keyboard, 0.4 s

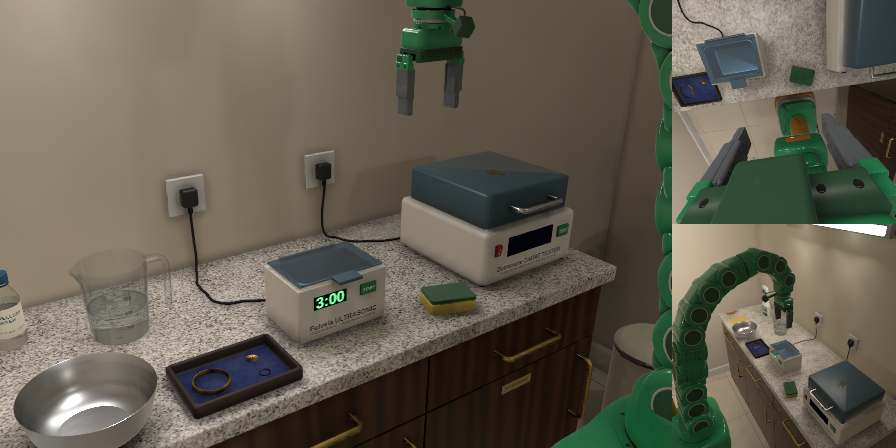R 156 216 1070, 0 100 0, 82 0 57, 94. Camera 628, 0 38 93, 100 0 0

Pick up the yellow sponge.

> d11 f43 w9 q13
